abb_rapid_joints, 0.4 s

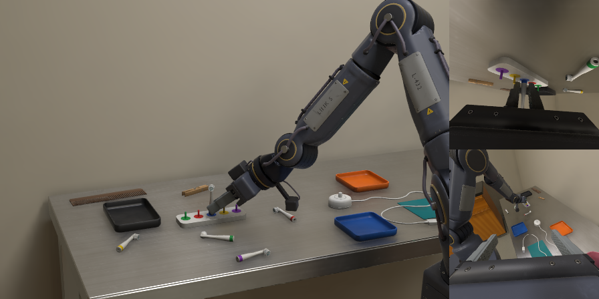R joints -4 -9 -3 120 47 61 90, 350 -83 298, 22 86 -45, 94 -31 -13, 110. L joints -20 48 -61 112 7 -16 25, 508 483 35, 52 57 -64, -74 67 0, 17. Torso joints 488. Camera -788 971 610, 89 -35 -31, -36 -93 1
T_ROB_R: MoveAbsJ [-4.1,-9.1,-3.1,120.0,47.4,61.3,90.4], vmax, fine, tool0;
T_ROB_R: g_MoveTo 110.0;
T_ROB_L: MoveAbsJ [-20.0,48.1,-60.8,111.6,7.4,-15.8,24.9], vmax, fine, tool0;
T_ROB_L: g_MoveTo 16.7;
Set_torso [488.2];

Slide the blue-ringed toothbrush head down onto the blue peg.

T_ROB_L: MoveAbsJ [-21.4,47.5,-61.6,112.7,7.6,-15.7,24.7], vmax, fine, tool0;
T_ROB_L: g_MoveTo 20.9;
